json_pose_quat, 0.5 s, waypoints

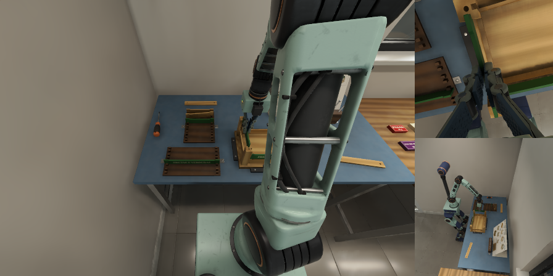R 451 -41 160, 0 1 -100, 0 -100 -1, 5. Base. Head 0 53. Camera -5 135 688, 61 0 -79, 0 -100 0
{"arm": {"position": [0.451, -0.041, 0.160], "rotation": [0.003, -1.000, -0.001, 0.001], "gripper": 0.005}, "base": [0.000, 0.000, 0.000], "head": [0.001, 0.918]}

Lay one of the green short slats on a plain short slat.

{"arm": {"position": [0.451, -0.041, 0.127], "gripper": 0.000}}
